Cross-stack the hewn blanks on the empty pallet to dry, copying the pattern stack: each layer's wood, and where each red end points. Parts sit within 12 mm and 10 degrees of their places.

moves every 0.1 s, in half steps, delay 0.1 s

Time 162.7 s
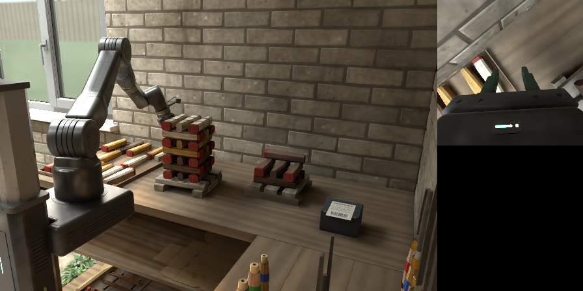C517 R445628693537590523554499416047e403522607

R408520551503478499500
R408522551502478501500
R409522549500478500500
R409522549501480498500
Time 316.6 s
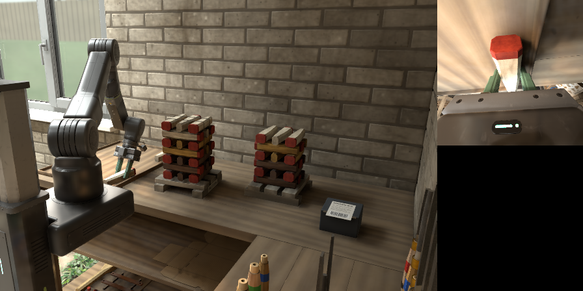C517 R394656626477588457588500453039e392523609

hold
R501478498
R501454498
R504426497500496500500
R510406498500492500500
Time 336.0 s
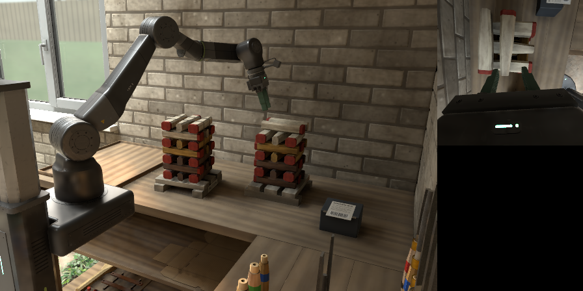C517 R544576608530595491471500404047e449503567

R390498524500482504500
R390500524500482504500
R391502527502480505500
R391502527502480505500
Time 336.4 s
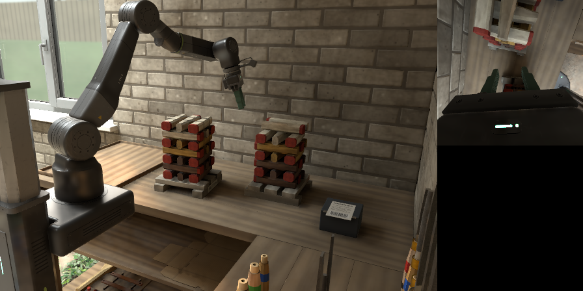C517 R517576615528596496487500401047e430490562

R390502524500482504500
R390502524500482504500
R390502524500482504500
R393504523500482504500
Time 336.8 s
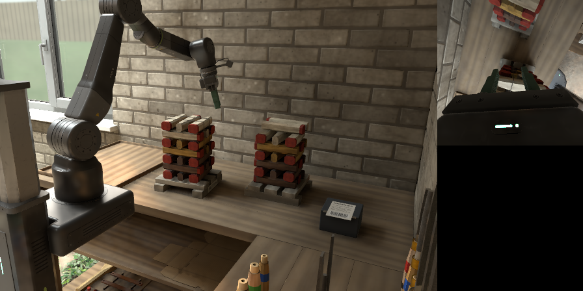C517 R496576620525597500499500400047e421485559

R393504523499482506500
R392504525499480506500
R392506525499480506500
R391508522500482504500
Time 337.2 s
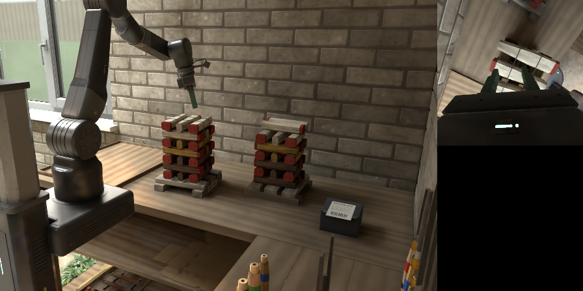C517 R473578625522598502514499401047e410482556

R393512523500482504500
R393514523500482504500
R395522522499480506500
R396528520499480506500
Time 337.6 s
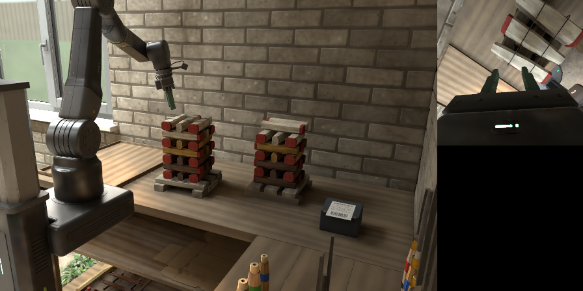C517 R449580631519598505527499404047e402480555

R399536519499482506500
R402544519498482504500
R404548518498482504500
R405550516499480506500
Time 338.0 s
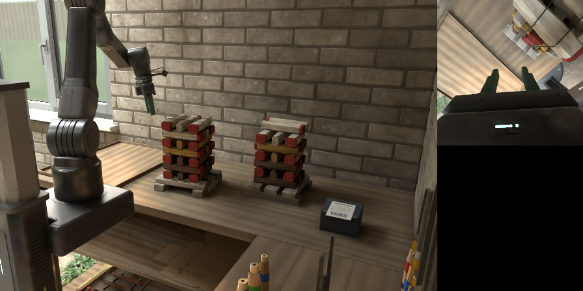C517 R427588635515599506541499409047e396481558

R405550516499480506500
R407552517498482504500
R407554517498482504500
R407554517497482505500
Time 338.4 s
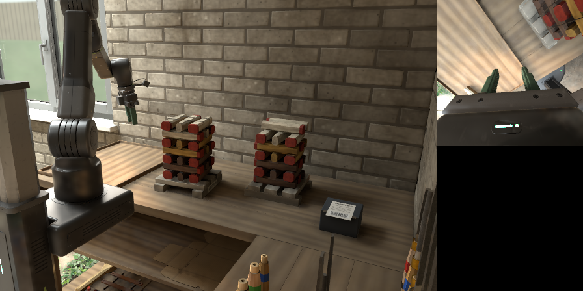C517 R406600639511599506554499416047e389484565

R407552517497480505500
R407552517498480504500
R407554517498482504500
R408554515497482505500
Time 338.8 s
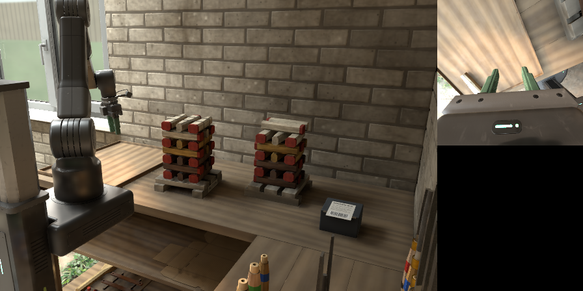C517 R385612644508600505566499425047e379490574

R408552515497482505500
R408552515498482504500
R410554516498480504500
R410554516498480504500
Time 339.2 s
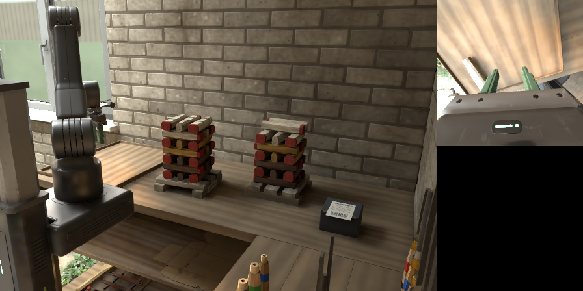C517 R364624647505600504575499434047e368498582

R408552515498482504500
R408552515496482503500
R412552517496482505500
R419548516497482505500
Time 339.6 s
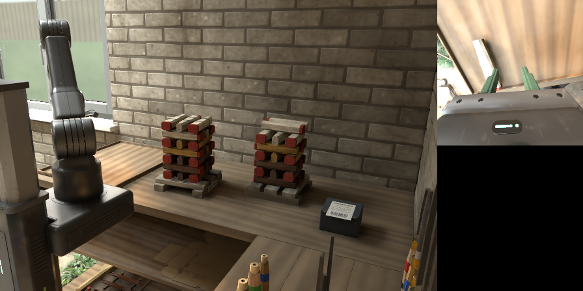C517 R344636651503600502584499446047e355509589

R435536510498484504500
R455524505499488502500
R477512502
hold
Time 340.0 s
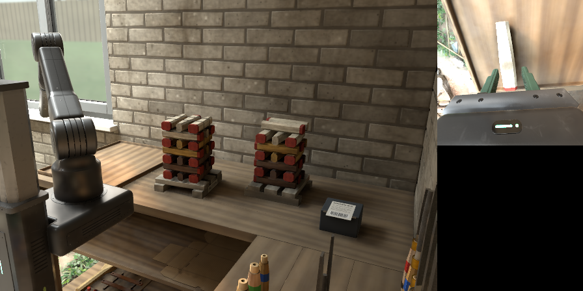C517 R329645654500600500590500456047e347519593

hold
hold
hold
hold
R505498498
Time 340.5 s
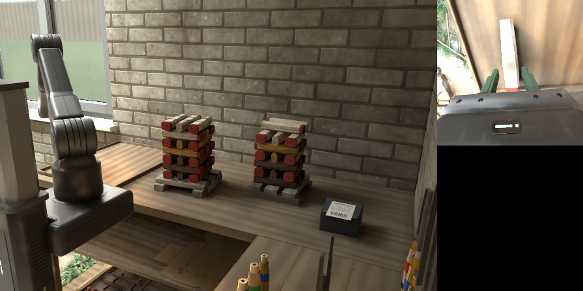C517 R328646654500600500590500457047e346519593

hold
hold
hold
R502516496
R502534496
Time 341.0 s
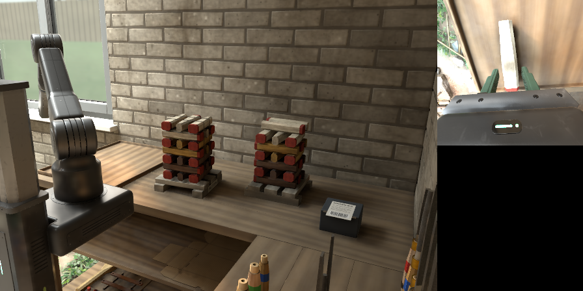C517 R329646654500600500590500457047e346519593

R501544498
R501542498
R501532498
R501518498
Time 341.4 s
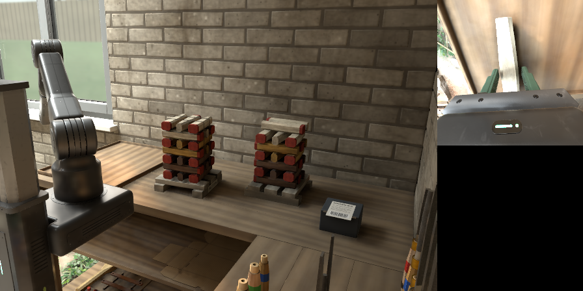C517 R329655654500600500590500457047e345525596

hold
hold
R501498498500500500479
hold
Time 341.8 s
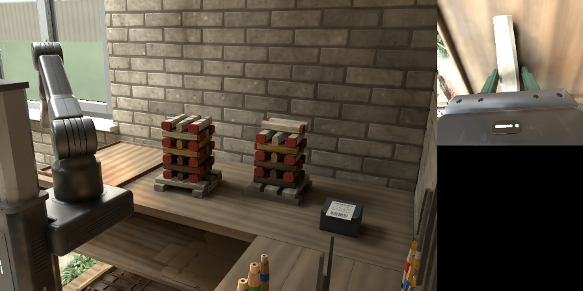C517 R329657654500600500590500457047e344526597

hold
hold
hold
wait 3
R499476497
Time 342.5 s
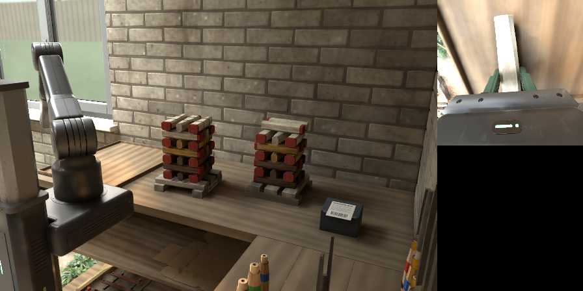C517 R329657654500600500590500457039e344527597

R501452498
R506426496500502500500
R516408495500506500500
R539404488500512500500
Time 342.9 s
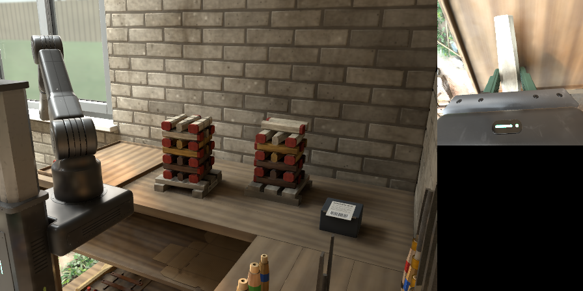C517 R329646654500600500590500456039e346520594

R562410482500518500500
R578422478500520500500
R584430474500520500500
R588434474498520499500
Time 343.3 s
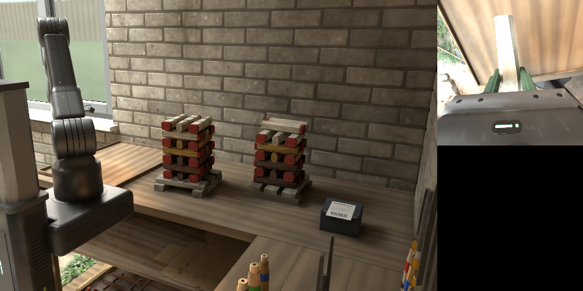C517 R343627650500600500583500444039e357505586

R591436473498520499500
R593440474501520498500
R594442473501520498500
R594442473500520500500
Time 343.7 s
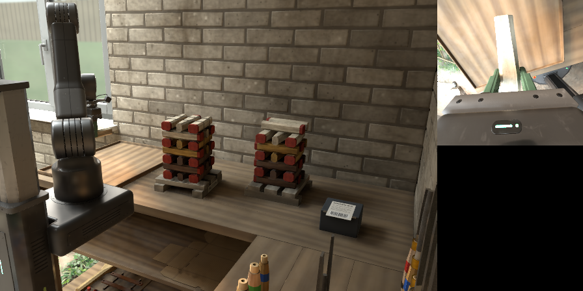C517 R363614645500600500573500432039e369494578

R594442473500520500500
R594442473498520499500
R593442474499520497500
R593442474501520498500
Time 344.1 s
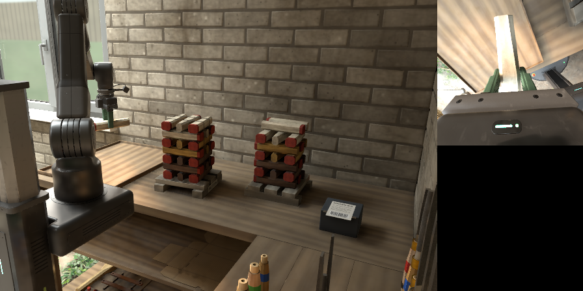C517 R384601639500600500562500422039e381486568

R594444473500518500500
R595444471500518500500
R596446473500520500500
R596448473501520498500
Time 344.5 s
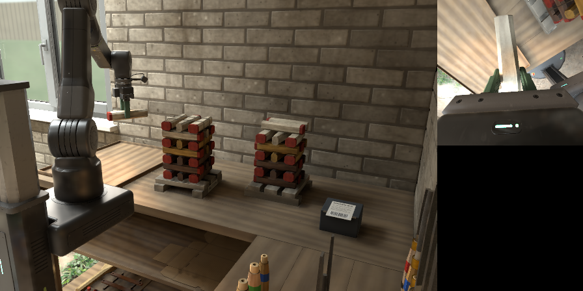C517 R405589634499600500550500413039e390481558

R598452473499520497500
R599458471498520499500
R602466470500520500500
R604474469501520498500
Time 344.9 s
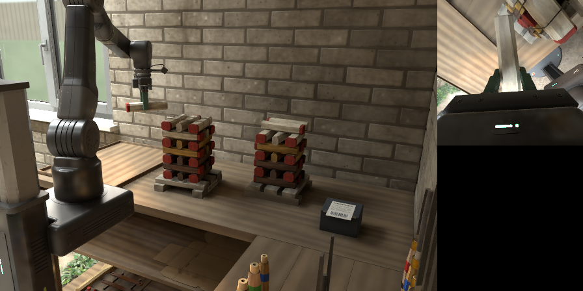C517 R429579627499600500534500406039e399478551

R607484468501520498500
R606492470500520500500
R606498470498518499500
R607500468499518497500
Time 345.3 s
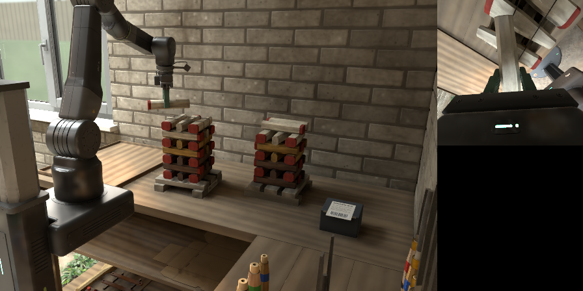C517 R450577621499600500521500402039e404479550

R607500468501520498500
R607500468500520500500
R605502467498520499500
R604502469499520497500
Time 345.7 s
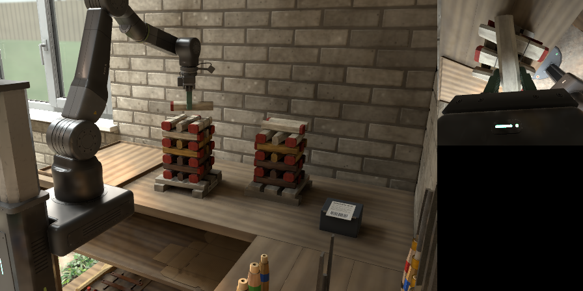C517 R474577615499600500507500400039e414481553

R604502469501520498500
R605502467500520500500
R605502467500520500500
R604504469501520498500
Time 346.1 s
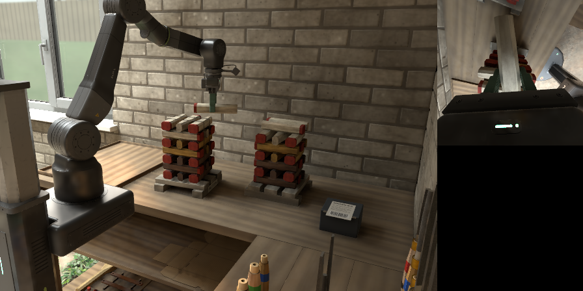C517 R500578607499600500489500401039e430488557

R604504469501520498500
R605504467499518497500
R605506467499518497500
R604508469500520500500
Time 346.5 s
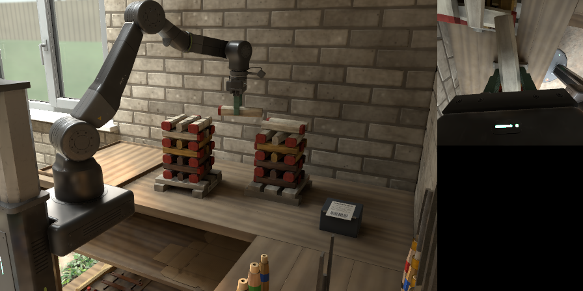C517 R521580601500600500477500403039e441494558

R604508471500520500500
R601508472501520498500
R593508474501520498500
R572506480501516498500
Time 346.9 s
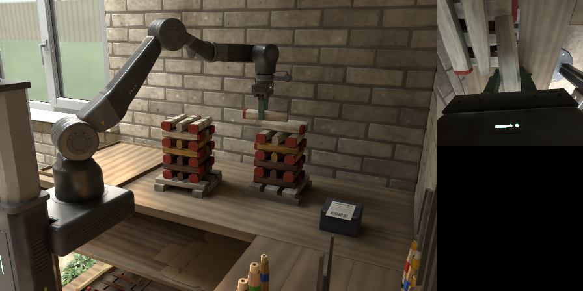C517 R544582595499600500462500408039e458506560

R549504486499510497500
R521498493
R504498497500502500500
hold
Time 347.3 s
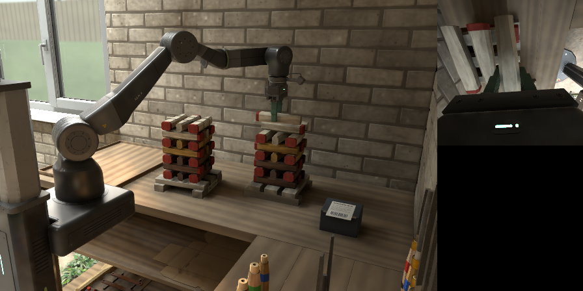C517 R554583593500600500456500410039e467516561

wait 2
R496496498
R494496499
hold
R494496499
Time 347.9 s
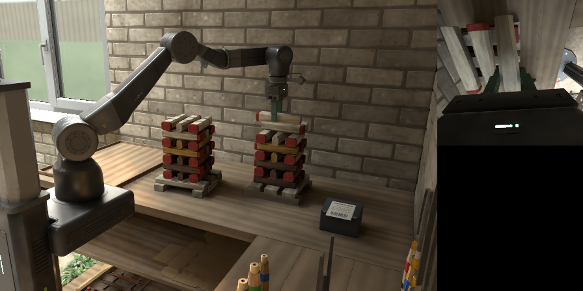C517 R554583593500600500456500410039e467516561

hold
hold
hold
R498516499
R498534499
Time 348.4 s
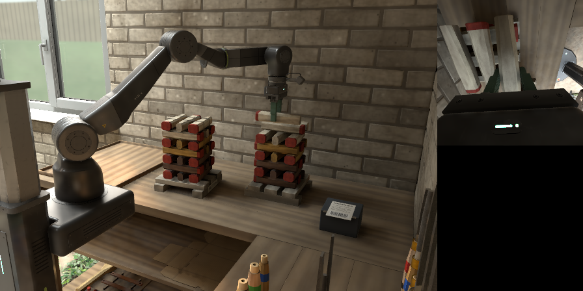C517 R553583593500600500456500410039e466515561

R496546498
R496544498
R496534500
R497520501500500500510
